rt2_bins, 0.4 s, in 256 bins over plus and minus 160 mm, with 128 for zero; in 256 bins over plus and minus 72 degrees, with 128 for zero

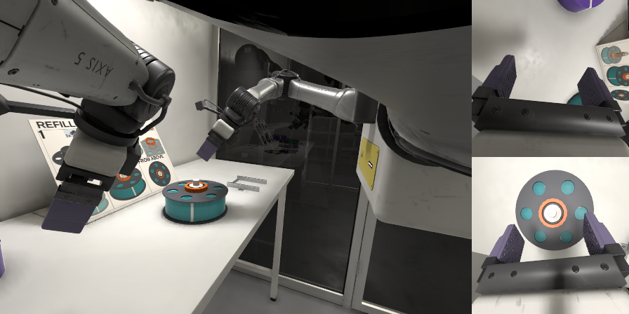R 492 -72 188, 55 19 -82, 34 -94 1, 89. L 465 321 190, 53 11 -84, 68 -65 34, 94. Base. Camera 160 498 304, 38 -90 -19, -92 -39 4

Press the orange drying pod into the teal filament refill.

0 110 121 152 128 130 128 0 128 128 128 128 128 128 0 128 128 128
